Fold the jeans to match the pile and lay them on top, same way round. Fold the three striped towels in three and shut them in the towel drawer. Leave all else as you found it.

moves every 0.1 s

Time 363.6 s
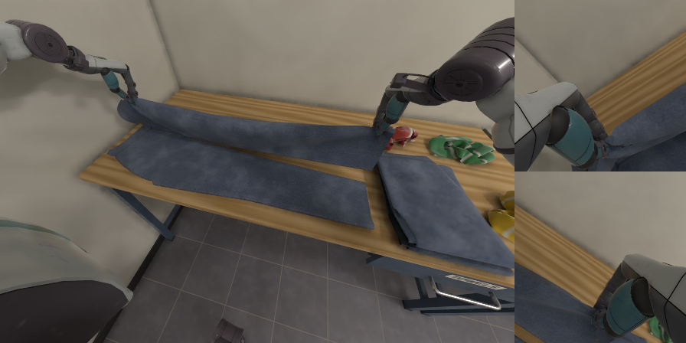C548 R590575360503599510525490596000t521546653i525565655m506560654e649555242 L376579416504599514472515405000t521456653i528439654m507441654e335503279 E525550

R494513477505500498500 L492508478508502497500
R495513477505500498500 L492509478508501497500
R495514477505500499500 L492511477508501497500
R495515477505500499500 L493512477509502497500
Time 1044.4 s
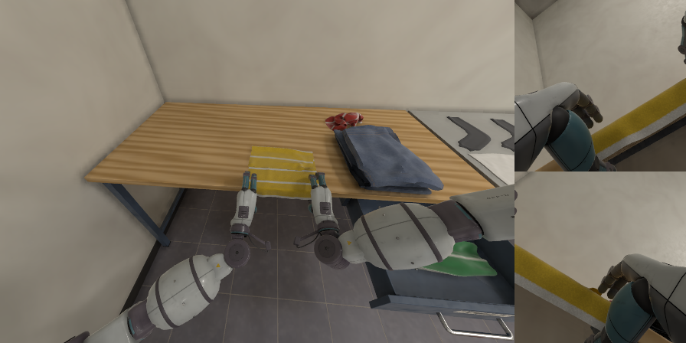C543 R555633362507553585504415553079t521508653i530607654m506608654e636552294 L494631365507534594497594466075t521490653i530395654m505394654e394641239 E505545

R500488499 L500491499
R500489498 L500491497
R500490496 L500492496e496498501
R500490494 L499492494
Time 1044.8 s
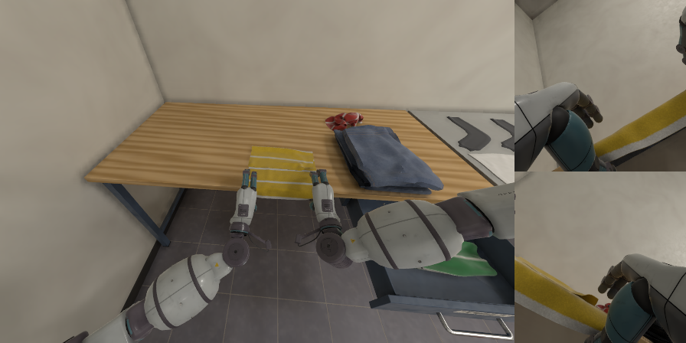C543 R555628362507553585504415553079t521508653i530607654m506608654e637549293 L494627364508534594497594466075t521490653i530395654m505394654e393641239 E505545

R499493493 L499493494
R499495494 L500495494
R499496496t501500500 L500497496t501499500
hold
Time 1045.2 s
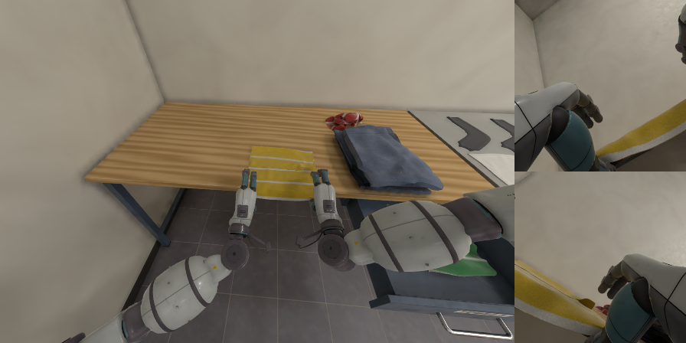C543 R555626359507553585504415553080t521508653i530607654m506608654e638548292 L494625361507534594497594466076t521491653i530395654m505394654e392640238 E505545

hold
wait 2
R500500499t500504500i500496500m500498500 L500499499t500496500i500503500m500502500
R500500498t500506500i500494500m500495500 L500500499t500494500i500506500m500505500
R500500498t500506500i500494500 L500500499
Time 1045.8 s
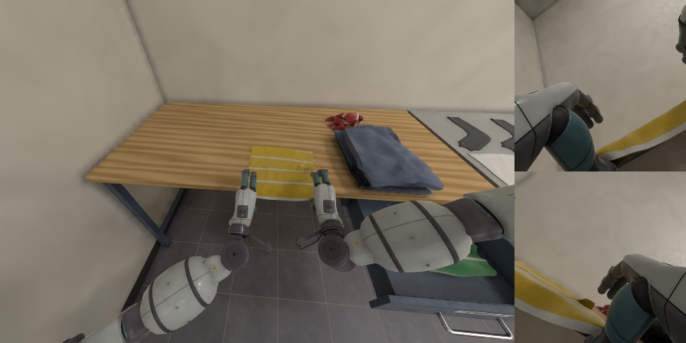C543 R555625359507553585504415553074t522510653i530604654m506606654e638548292 L494625361507534594497594466070t522487653i530397654m505396654e392640238 E505545

R500501498t500506500i500494500m500495500 L500501499t500495500i500505500m500505500
R500501498t500505500i500495500m500495500 L500500498t500496500i500505500m500505500
R500500498t500504500i500495500m500495500 Lt500496500i500505500m500505500
R500500498t499504500i500495500m500495500 L500500499t499497500i500505500m500505500
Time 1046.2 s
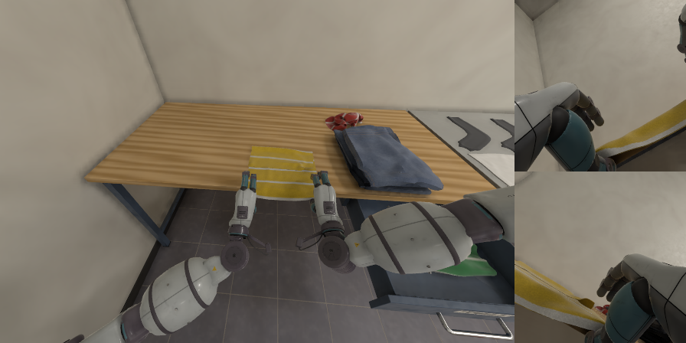C543 R555626358507553585504415553062t522516653i530598654m506600654e638548292 L494625360507534594497594466058t522482653i530404654m506403654e392640237 E505545

R500500498t499504500i500496500m500495500 L500501499t499496500i500505500m500505500
R500500498t500504500i500496500m500495500 Li500505500m500505500
R500500498t500504500i500496500m500496500 L500500499t500496500i500505500m500505500
R500500498t500504500i500496500m500496500 L500500499t500496500i500504500m500504500
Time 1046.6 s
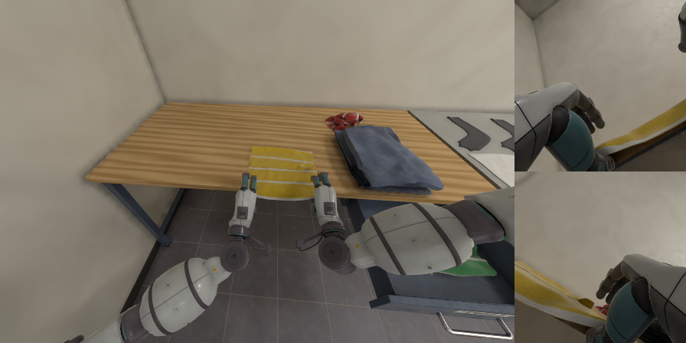C543 R555626357507553585504415553052t521521653i530592654m506594654e639548292 L494625360507534594497594466048t521478653i530410654m506409654e392640237 E505545

R500500498t500504500i500496500m500496500 L500500498t500496500i500504500m500504500
R500500498t500504500i500496500m500496500 Lt500496500i500504500m500504500
R500501498t500504500i500496500m500496500 L500501499t500496500i500504500m500504500
R500501498t500504500i500497500m500496500 L499501499t500496500i500504500m500504500
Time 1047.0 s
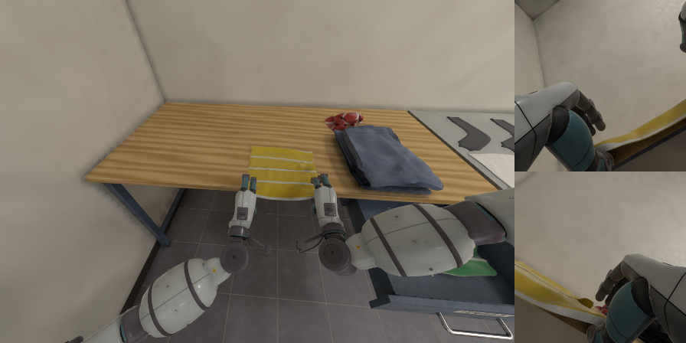C543 R555626356507553585504415553042t521525653i530587654m506589654e639549292 L494625359507534594497594466039t521473653i530415654m506414654e392640237 E505545

R499500498t500504500i500497500m500496500 Lt500496500i500504500m500504500
R499500498t500504500i500497500m500496500 L500500499t500496500i500504500m500504500
R500500498t500504500i500497500m500496500 L500500498t500496500i500504500m500504500
Rt500504500i500497500m500496500 Lt500496500i500504500m500504500
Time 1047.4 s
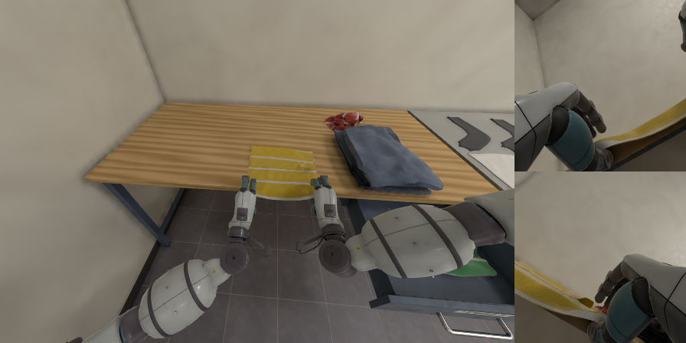C543 R555626355507553585504415553034t522529653i530584654m506584654e639549291 L494625359507534594497594466030t522469653i530419654m506418654e391640236 E505545

R500500498t500504500i500497500m500496500 L500501499t500496500i500505500m500504500
Rt500504500i500497500m500496500 L500501499t500496500i500505500m500504500
R500501498t500504500i500497500m500496500 Lt500496500i500505500m500504500
R500500498t500504500i500497500m500496500 L500500498t500496500i500505500m500504500
